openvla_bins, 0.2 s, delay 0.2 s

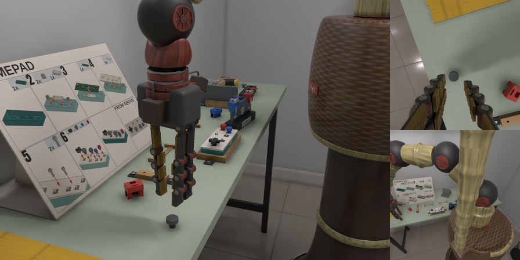R -40 97 608, 0 93 36, -83 -20 52, 32. Base. Camera 382, 0 -94 -35

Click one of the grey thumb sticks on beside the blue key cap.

128 132 129 128 128 128 61 128 128 128
